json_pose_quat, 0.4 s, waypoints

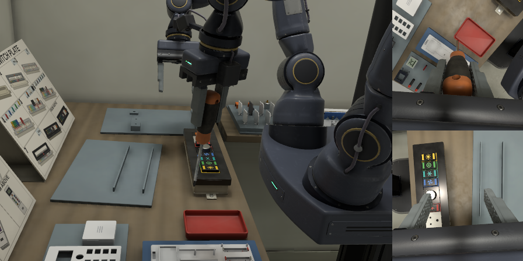R 402 -155 218, 0 49 -87, 100 0 0, 76. L 375 199 275, 6 -11 -99, -85 -52 1, 33. Base. Camera 481 869 529, -12 -91 -38, -99 10 7
{"right": {"position": [0.402, -0.155, 0.218], "rotation": [0.179, -0.685, -0.683, -0.179], "gripper": 0.076}, "left": {"position": [0.375, 0.199, 0.275], "rotation": [0.033, 0.870, -0.489, 0.054], "gripper": 0.033}, "base": [0.000, 0.000, 0.000]}

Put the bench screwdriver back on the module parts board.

{"right": {"position": [0.420, -0.134, 0.279], "rotation": [0.252, -0.662, -0.659, -0.253], "gripper": 0.050}, "left": {"position": [0.395, 0.092, 0.263], "rotation": [0.116, 0.793, -0.577, 0.159], "gripper": 0.000}}
